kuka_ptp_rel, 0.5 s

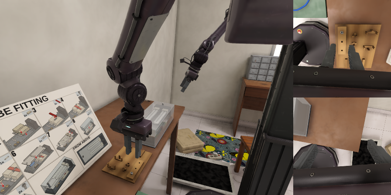R joints 56 87 -111 126 -13 -32 -94, 331 -287 154, 40 11 -91, 26 -97 0, 104. L joints 69 66 -114 102 -50 -16 28, 352 330 96, -1 0 -100, 100 -8 -1, 26. Torso joints 918. Base. Camera 137 723 454, 37 -86 -35, -91 -41 2

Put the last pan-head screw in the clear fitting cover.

R: PTP_REL {A1 -0.04, A2 0.05, A3 -0.04, A4 0.09, A5 0.11, A6 -0.08, A7 -0.08}
L: PTP_REL {A1 -3.15, A2 -0.56, A3 -0.31, A4 -4.27, A5 3.93, A6 0.97, A7 0.87}
